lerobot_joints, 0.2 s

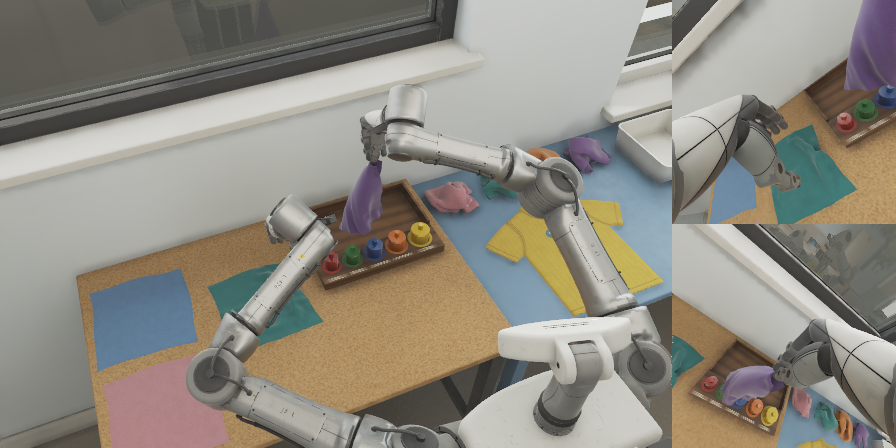R joints 110 30 -62 71 73 -95 63, 734 30 405, 0 0 -100, 100 1 0, 0, tips 18 45 134, 24 56 136, 9 52 136, -11 51 132. L joints 73 64 -47 110 68 -90 58, 689 260 224, -5 0 -100, -100 -1 5, 75, tips 11 -5 134, 25 -96 136, 6 -97 136, -12 -97 132. Torso joints 562. Base. Camera -250 501 1338, 64 -24 -73, -37 -93 -2
{"right_j1.pos": 110.4, "right_j2.pos": 29.5, "right_j3.pos": -61.8, "right_j4.pos": 71.1, "right_j5.pos": 73.0, "right_j6.pos": -94.7, "right_j7.pos": 62.7, "right_grip.pos": 0, "right_thumb_x.pos": 17.6, "right_thumb_y.pos": 45.3, "right_thumb_z.pos": 134.4, "right_index_x.pos": 24.3, "right_index_y.pos": 55.6, "right_index_z.pos": 135.8, "right_middle_x.pos": 8.6, "right_middle_y.pos": 52.2, "right_middle_z.pos": 136.1, "right_ring_x.pos": -11.3, "right_ring_y.pos": 51.3, "right_ring_z.pos": 131.6, "left_j1.pos": 73.1, "left_j2.pos": 63.7, "left_j3.pos": -47.2, "left_j4.pos": 109.8, "left_j5.pos": 67.7, "left_j6.pos": -90.0, "left_j7.pos": 58.2, "left_grip.pos": 73, "left_thumb_x.pos": 11.1, "left_thumb_y.pos": -5.0, "left_thumb_z.pos": 134.0, "left_index_x.pos": 25.3, "left_index_y.pos": -96.4, "left_index_z.pos": 136.0, "left_middle_x.pos": 6.2, "left_middle_y.pos": -96.9, "left_middle_z.pos": 135.6, "left_ring_x.pos": -11.5, "left_ring_y.pos": -97.1, "left_ring_z.pos": 131.7, "t1.pos": 562.3, "forward.pos": 0.0, "left.pos": 0.0, "turn_left.pos": 0.0}

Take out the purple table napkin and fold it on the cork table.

{"right_j1.pos": 110.2, "right_j2.pos": 29.0, "right_j3.pos": -62.1, "right_j4.pos": 69.7, "right_j5.pos": 72.9, "right_j6.pos": -94.1, "right_j7.pos": 61.9, "right_grip.pos": 0, "right_thumb_x.pos": 21.8, "right_thumb_y.pos": 80.4, "right_thumb_z.pos": 115.9, "right_index_x.pos": 20.5, "right_index_y.pos": 35.1, "right_index_z.pos": 125.6, "right_middle_x.pos": 5.4, "right_middle_y.pos": 39.9, "right_middle_z.pos": 128.7, "right_ring_x.pos": -11.3, "right_ring_y.pos": 51.3, "right_ring_z.pos": 131.6, "left_j1.pos": 73.1, "left_j2.pos": 63.1, "left_j3.pos": -47.6, "left_j4.pos": 108.7, "left_j5.pos": 67.4, "left_j6.pos": -89.7, "left_j7.pos": 57.6, "left_grip.pos": 73, "left_thumb_x.pos": 11.2, "left_thumb_y.pos": -5.0, "left_thumb_z.pos": 134.0, "left_index_x.pos": 25.3, "left_index_y.pos": -96.2, "left_index_z.pos": 136.0, "left_middle_x.pos": 6.6, "left_middle_y.pos": -96.8, "left_middle_z.pos": 135.7, "left_ring_x.pos": -11.5, "left_ring_y.pos": -97.3, "left_ring_z.pos": 131.7, "t1.pos": 562.3, "forward.pos": -42.5, "left.pos": 0.0, "turn_left.pos": 0.0}
